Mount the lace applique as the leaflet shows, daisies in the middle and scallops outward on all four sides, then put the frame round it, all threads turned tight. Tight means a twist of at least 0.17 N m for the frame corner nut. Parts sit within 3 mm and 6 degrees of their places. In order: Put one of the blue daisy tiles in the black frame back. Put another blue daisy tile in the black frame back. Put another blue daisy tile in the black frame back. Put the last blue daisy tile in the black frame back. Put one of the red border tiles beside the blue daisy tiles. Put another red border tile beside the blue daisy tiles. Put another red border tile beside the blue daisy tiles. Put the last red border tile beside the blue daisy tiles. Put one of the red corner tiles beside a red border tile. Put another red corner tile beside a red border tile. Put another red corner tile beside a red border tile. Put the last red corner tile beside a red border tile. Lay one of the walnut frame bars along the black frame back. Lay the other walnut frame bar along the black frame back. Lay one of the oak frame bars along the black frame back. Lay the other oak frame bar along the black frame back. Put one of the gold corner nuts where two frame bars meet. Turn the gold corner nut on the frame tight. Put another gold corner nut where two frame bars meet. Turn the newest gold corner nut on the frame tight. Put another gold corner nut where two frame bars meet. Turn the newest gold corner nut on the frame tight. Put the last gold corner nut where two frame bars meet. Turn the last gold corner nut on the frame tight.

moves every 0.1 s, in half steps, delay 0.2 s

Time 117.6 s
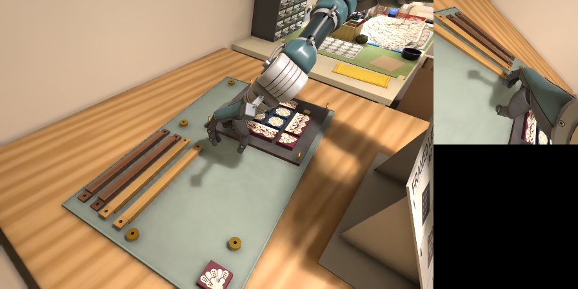C541 R509610372504600496415505553052t515514624i524580625m506580625r490541565l479538558e577529420

R489500370e428522415
R489500370e433522408
R489500370500500498500e441522403
R491500370e448522398
R489498374500498500500e456518395
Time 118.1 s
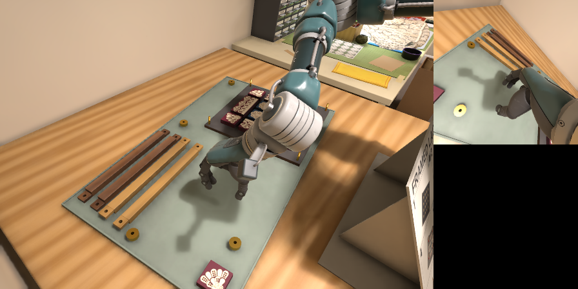C541 R505610334505600496415506552052t515514624i524580625m506580625r490540566l479539560e554536393

R491504386e467520402
R493510402e485542415
R495522430500500500500e504564439
R498530458e513560460
R499524480e511540478
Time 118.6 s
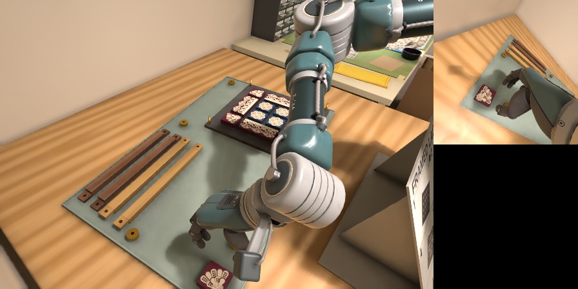C541 R503611304506600496415507552052t515514624i524580625m506580625r490540566l479539560e548545369

R501512492e509526493
R502504498
hold
hold
hold
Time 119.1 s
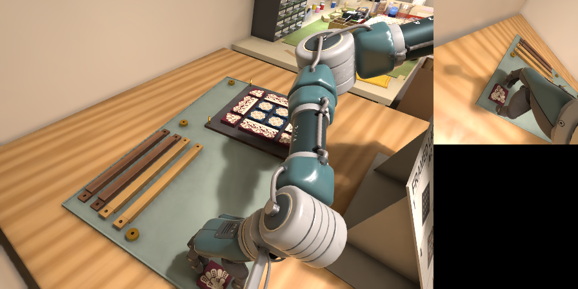C541 R502616300506600496415507552052t515514624i524580625m506580625r490540566l479539560e550552366

hold
R502500500
R502502500
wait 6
R496504501
R490512503500502500500e508516497
R492514503e512524496
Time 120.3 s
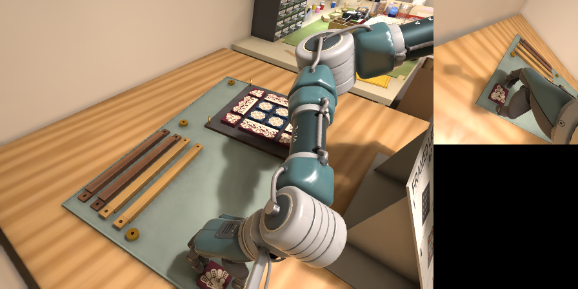C541 R502616300506600496415507552052t515514624i524580625m506580625r490540566l479539560e550552366

R498514502e512526496
R502518500e510524497
R504522499e511524494
R502516498e511520494
R502508500e510516497
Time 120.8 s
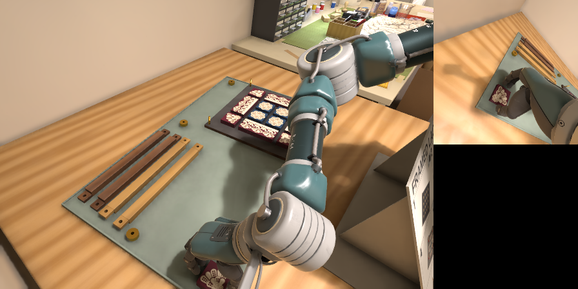C541 R501620301506600496415507553052t515514624i524580625m506580625r490540566l479539560e553558365

R502504500e504510497
Re502504500
hold
hold
Rt500503500i500497500m500497500
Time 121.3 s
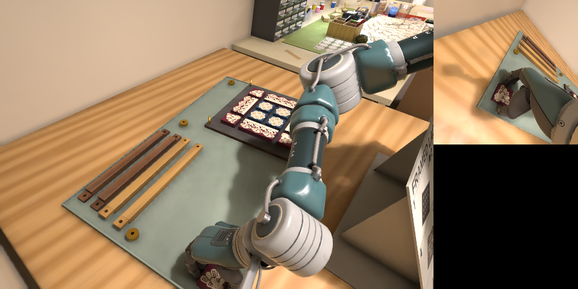C541 R501622301506600496415507553052t515514624i524580625m506580625r490540566l479539560e554561365

Rt500508500i500492500m500492500
Rt500502500i500499500m500499500
Rt500505500i499498500m500499500r500500499l500500499
Rt501510499i499497500m500497499r500500497l500500497
Rt501511498i499495499m500495498l501500497
Rt501512498i500493499m500493498r500500497
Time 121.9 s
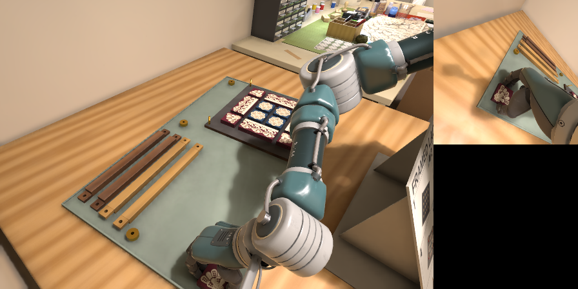C541 R501622301506600496415507553045t515517624i524578626m506578625r490540564l478539558e554561365

Rr500500497l501501498
Rl500500498
Rr500500497l500500498e502506498
R502494498l500500498
R502478498r500501497l500501498
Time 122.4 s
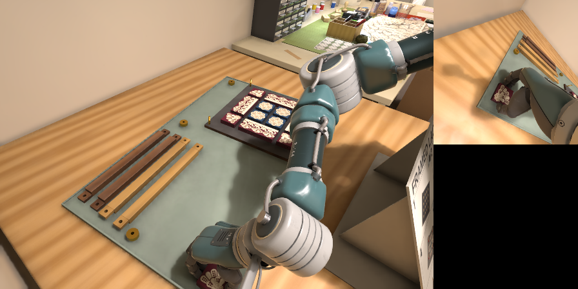C541 R501622301506600496415507553044t515518624i524577625m507577625r490540560l479540555e554561365

R502458502
R511442519500506500500t500511498l500501498
R523438539500514500500r500501499
R541456569500520500500
R557478593502526498500
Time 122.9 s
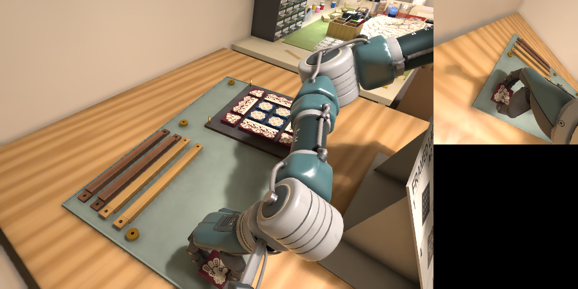C541 R502613303505600496417507555044t515518624i524577625m507577625r490541557l478541552e554559367

R563494607502530498500m499494499r499501499l500501499
R563498609500532500500e550514584
R565502608500536500500e550500584
R565500606502538500500e538470586
R563500607502540498500e530442587
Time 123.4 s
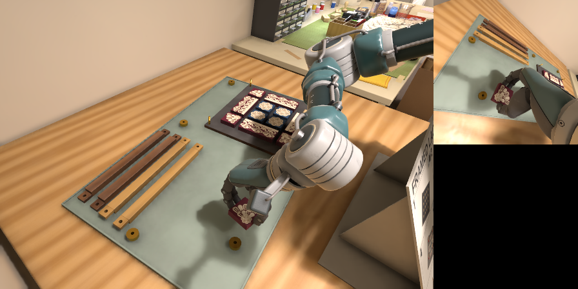C541 R519608332504600494437507577044t515518624i524577625m506577625r490542556l478542551e565561392

R563500607502542498500e527426585
R563500607500544498500e533422580
R565500606500544500500e550442574
R565500608502544500500e572470569
R565500608502544498500e587484565
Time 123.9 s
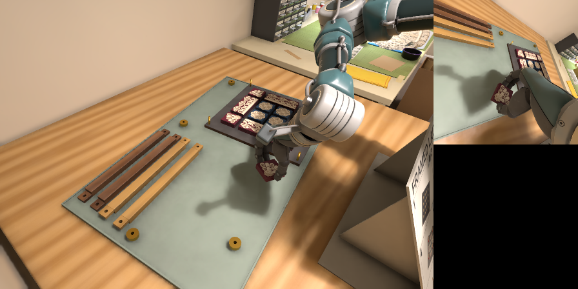C541 R535608361501600493470507595044t515518624i524576625m506576625r490542556l478542551e575544414

R563500607500544498500e592484558
R562500605500544498500e596478554
R564500604502542500500e599476547
R564500604502540500500e602472541
R562500605500538500500e603468533
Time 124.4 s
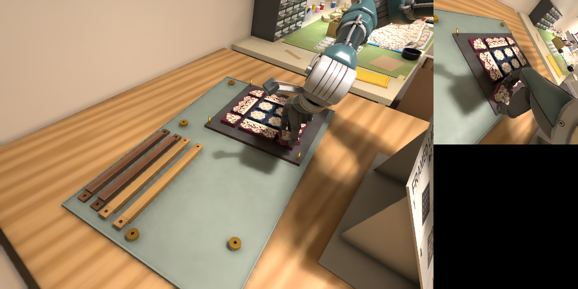C541 R552608391499600493510507599044t515518624i524576625m506576625r490542556l478542551e600539430

R560498605500536500500e602464525
R562498605502532500500
R560500601502530500500
R554506590500524500500
R546514575500520500500
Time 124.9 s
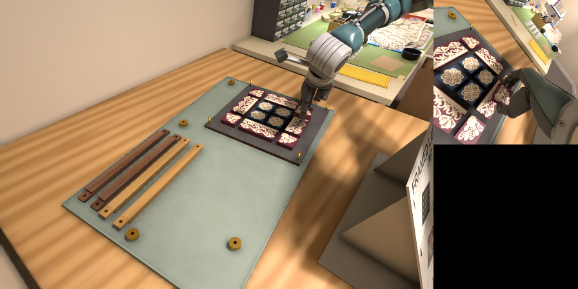C541 R568609419497600493541507591044t515518624i524576625m506576625r490542556l478542551e627530436

R533526550502514500500
R518532530502510500500
R508524513
R504512503
R502504500
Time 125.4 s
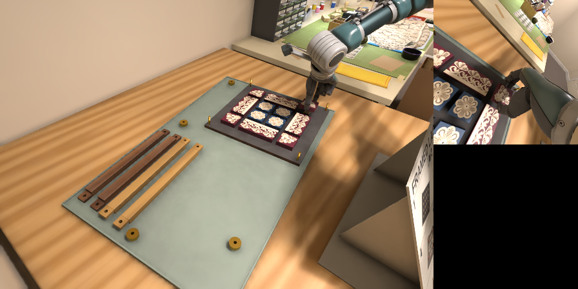C541 R575615432496600494552507585044t515518624i524576625m506576625r490542556l478542551e634529436

hold
hold
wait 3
R499496496
hold
hold
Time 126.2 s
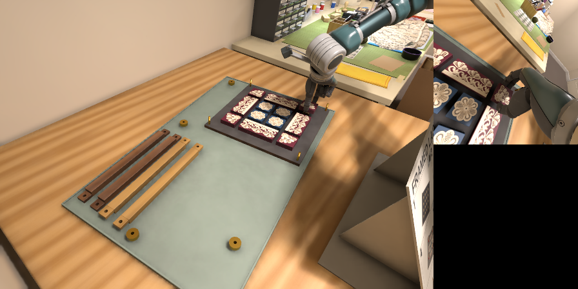C541 R575616433496600494552507585044t515518624i524576625m506576625r490542556l478542551e634529436

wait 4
R499506496504502497500
R499512496508502497500
R499516496508500497500
R502514498
R504510497
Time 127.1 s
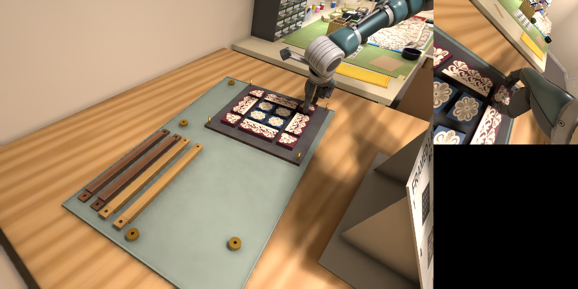C541 R575617432497600497552504585044t515518624i524576625m506576625r490542556l478542551e632530436

R502508498
hold
hold
hold
hold
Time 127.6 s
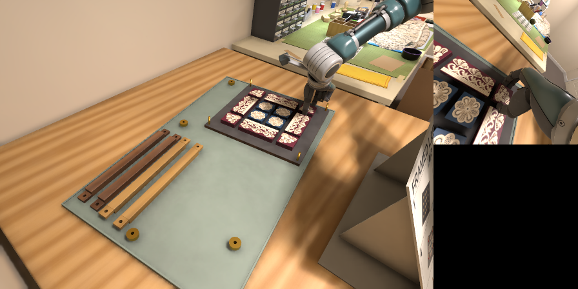C541 R575619433498600498552503585043t515518624i524577625m506577625r490542556l478542551e631532435

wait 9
Ri498493499m501494499r500501500
hold
hold
hold
hold
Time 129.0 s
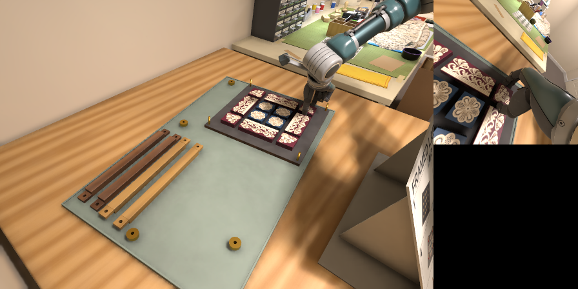C541 R575620433498600498552503585043t515519624i523577625m507577625r490543556l478542550e631532435

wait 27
Rt501510499i500493499m499493498
hold
hold
hold
hold
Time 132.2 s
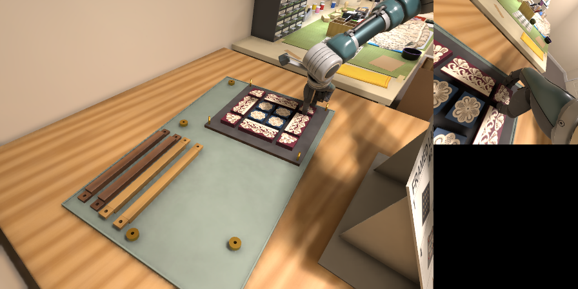C541 R575620433498600498552503585043t515519624i524577625m506577625r490543556l478542550e631532435

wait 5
Rt501508499i500495499m500495499
R502500498t500503500i500498500m500498500
R502498500t500499500i500501500m500501500
R502494500t500498500i500501500m500501500
R502478500t500498500i500502500m500502500
R497462496500498500500t500497500i500503500m500502500
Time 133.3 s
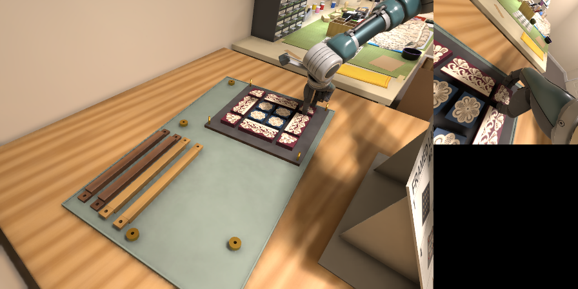C541 R575619433498600498552503585045t515518624i524578626m506578625r490543556l478542550e631532435

R476454489500492500500t500497500m500502500
R449456479500484500500t500497500i500501500m500501500r500499502l500499501
R417472467500476500500r500498506l501498505
R394490460500468500500r500499504l500498504
R383498455502462500500l501499505e406520490
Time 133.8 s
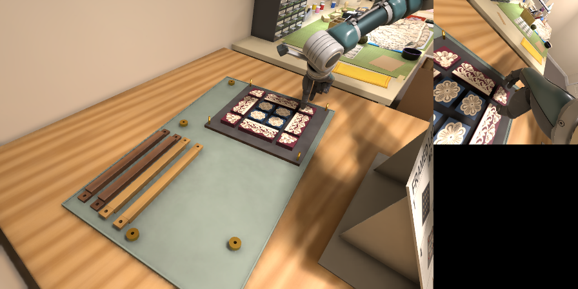C541 R568610430498600498545503589051t515514624i524581626m506580625r490542557l478541551e626531436

R383498455502458500500r500500502l501499504
R383498455502456500500l501499504
R383500455500454502500r500500502l500500502
R383498453500450502500r500500502l500500501
R383498453500448502500r500500502l500500501e426500472
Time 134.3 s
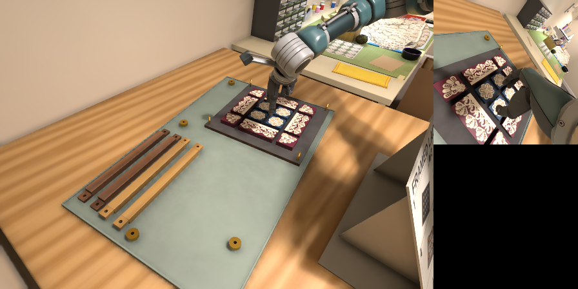C541 R539610420500600498513502599052t515514624i524581626m506580625r490541562l479539558e606536432

R383498455502448502500r500500502e427496469
R381498455502448502500e429498465
R383500455500448502500r500499501
R383498455500450502500r500499501
R383498455500452502500
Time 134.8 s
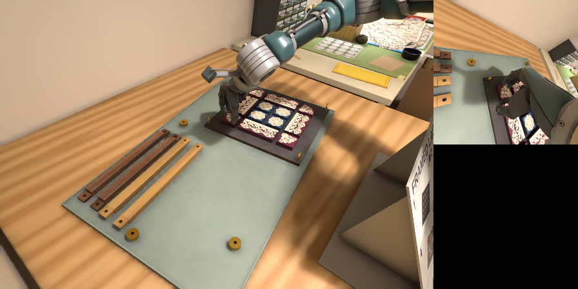C541 R504610406501600499462501592052t515514624i524581626m506580625r490541565l478539560e582537422

R381498455500454502500e432502444
R383498455500456502500e433500438
R387498456501462504500e434504430
R398500461501468504500e440508425
R413504467500474502500
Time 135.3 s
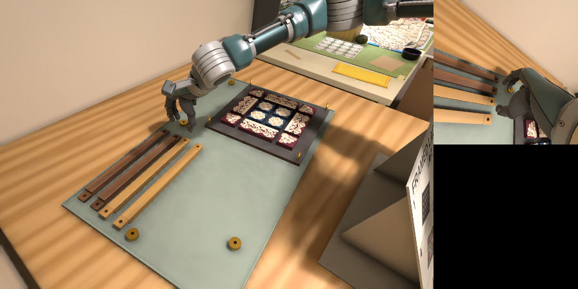C541 R472610394501600500427501568052t515514624i524581626m506580625r490540566l478539560e563537406

R438516476500482502500
R464528485500488502500
R483524494
R494512497
hold
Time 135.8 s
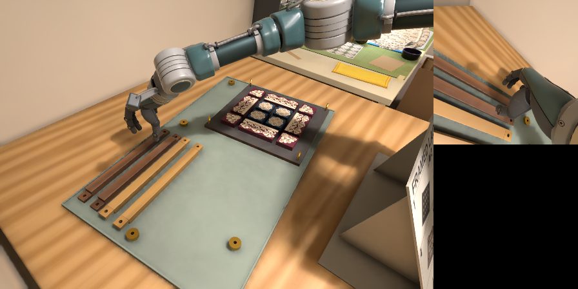C541 R455613388501600500415501553052t515514624i524581626m506580625r490540566l478539560e554540391

hold
hold
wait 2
R504500497
hold
hold
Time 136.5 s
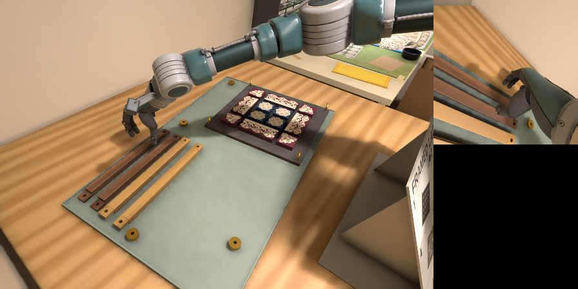C541 R454615387500600500415500553052t515514624i524581626m506580625r490540566l478539560e554542389

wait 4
R500516498500498500500t500506500i500494500m500494500
R498534498t500511500i500489500m500489500
R497536496t500512500i500488500m500489500
R499524496t500504499i499498499m500498499l501500499
R504514497500500502500t500499500i500498500m500498500l501500500
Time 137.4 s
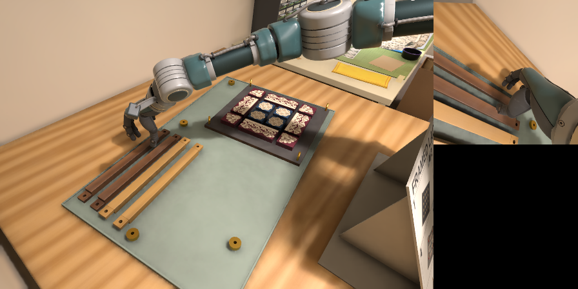C541 R453620388501600500415501552036t515521624i524572626m506572626r490540566l478539560e553545385

R504508499t500499500i500499500m501500500
Rt500502500i500497500m500497500r500500499
Rt501508499i499495499m500496499r500500497l500500498
Rt501511498i499494499m500494498
Ri499494499r500500497l501500497
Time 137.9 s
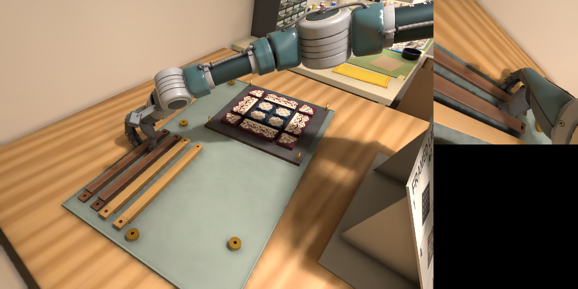C541 R453623388500600500415500552029t515525624i524569625m506568625r490540565l479539560e553546384

Rt500507498i500496499m500496499r500500497
Rt499495502i501503501m500503502r500500502l500500502
Rt500501500i500500501m500500501r500500504
Rt501513497i499494499m500494498r500501501l500501500
R503498496t502525491i498486496m499487495r500500497l500500497
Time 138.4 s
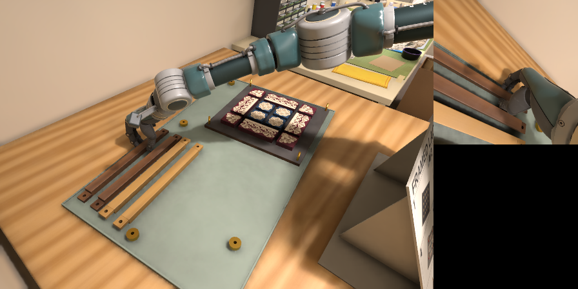C541 R453623388500600500415500552022t515529624i524566625m506566625r490540565l479539558e553546384

Rt502524491i498486496m499487495r500500497l501500497
R504498497t503524491i498486495m499487495r500500497l501500498
Rr500500497l501501498
Rl500500498
Rt503525490r500501497l500500498
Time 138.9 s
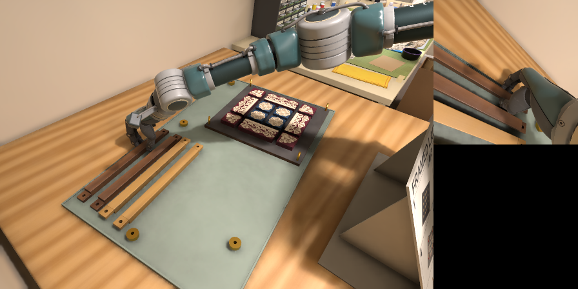C541 R453623387500600500415500552016t515532623i523563625m506563625r490540561l479539555e553546384

R504490497
R504472497r500501498l500501498
R506448497500496500500
R512426500500488500500i499487496r499501498e513458553
R527422505500478500500
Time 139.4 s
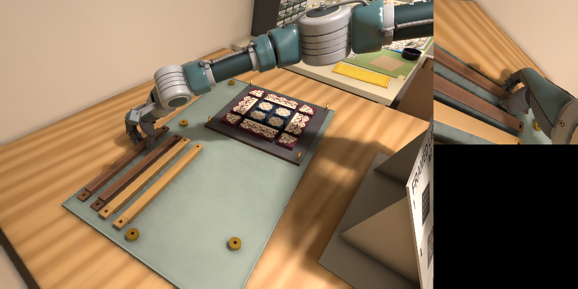C541 R453618387500600500414500551016t515532623i523563625m506563625r490541557l479540552e554544388

R554446513498464500500t502525490r499501499l500501499
R575472518498452500500
R579488520498446500500
R573496517496446501500e568490568
R568500513496446501500
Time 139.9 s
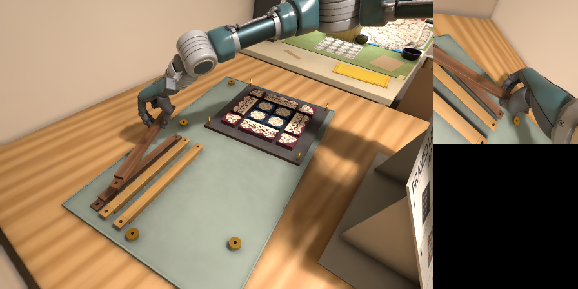C541 R468606392500600499402500519016t515532623i523563625m506563625r490542556l478541551e569536412

R564500514498446498500
R562500514498446498500
R563500516498446500500
R565500516498446500500
R564498514496446499500
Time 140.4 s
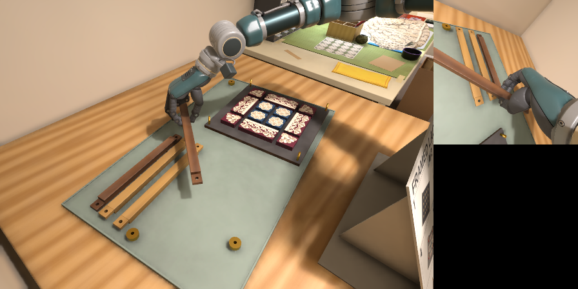C541 R485606396501600498405500470016t515532623i523563625m506563625r490542556l478542551e584535423

R566500513496446499500
R569498515498446498500e536508513
R577498518498448498500e534504514
R575502516498452498500e534504512
R560514514498460498500
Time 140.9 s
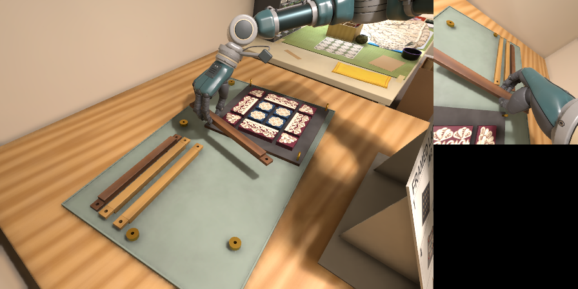C541 R503606401503600497430500428016t515532623i523563625m506563625r490542556l478542551e595538428

R541520509500472498500
R523516503500486498500
R512508500
hold
hold
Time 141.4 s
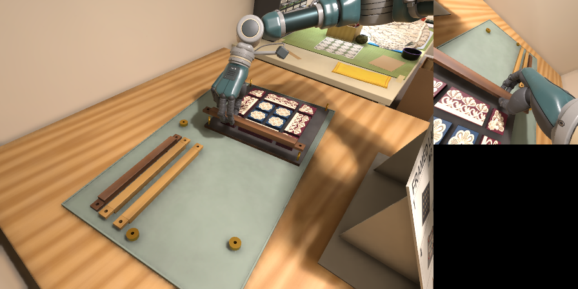C541 R513610404504600497448500415016t515532623i523563625m506563625r490542556l478541551e599540429

hold
hold
hold
R500498498
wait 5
R504506497502500500500
R506514497
R506512497
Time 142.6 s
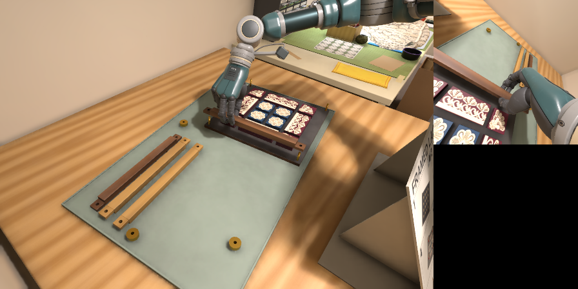C541 R513610404504600497447500415016t515532623i523563625m506563625r490542556l478541551e599540429

R504506497
hold
hold
hold
hold
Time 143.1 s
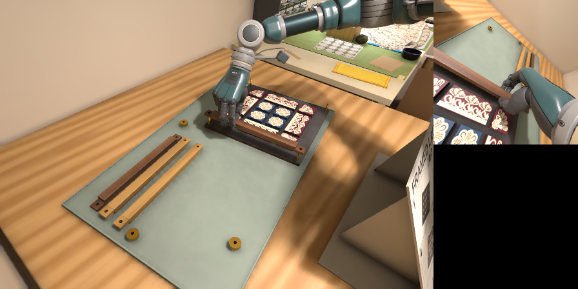C541 R514612404505600498447500415016t515532623i523563625m506563625r490542556l478541551e600541429

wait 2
R502500498
R502504498
R502506498
R502508498t501524490m500489496r500501500
R500510498
R500512498
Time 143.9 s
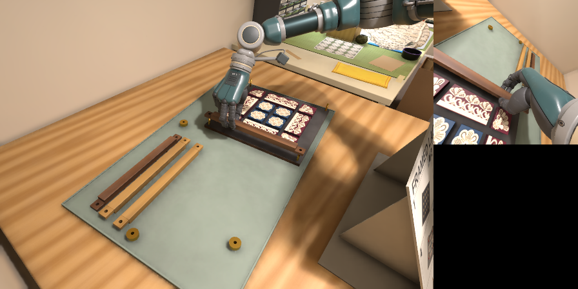C541 R514614404505600498447500415016t515532623i523563625m506563625r490542556l478542551e599541429

R499514496
R501516496
R501514496
R501512496
R501508496
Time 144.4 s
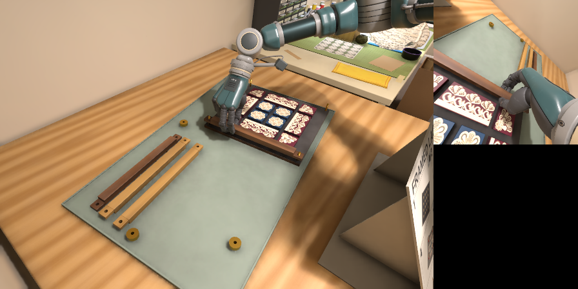C541 R514618404505600497447500415016t515532623i524564625m507564625r490543556l478541551e599544428

R502504498
R500502498
hold
R502498498500498500500
hold
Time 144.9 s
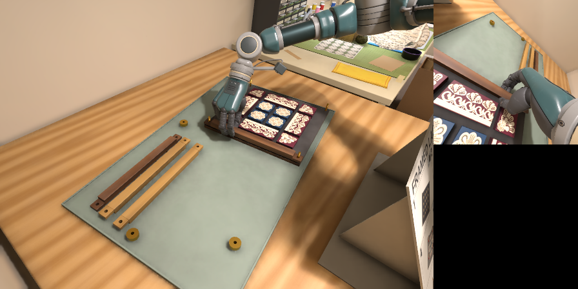C541 R514620404505600498447500415016t515532623i523563625m507564625r490543556l478541551e598545427

hold
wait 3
Rt500512496i499493498m500494498
R499498496t501500500i500499500m500499500
Rt500499500i500501500m500501500
Rt500499500i500502500m500502500
